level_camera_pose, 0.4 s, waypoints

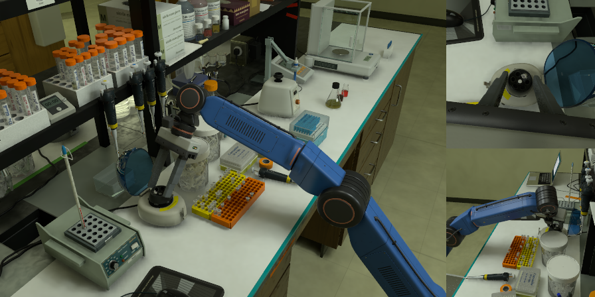R -193 768 971, -38 82 -43, -74 1 68, 57. Camera 1772, -1 55 84, 100 1 0
R452692493462582457426501568057

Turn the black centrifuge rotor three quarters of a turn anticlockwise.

R452693493462582457426501567076
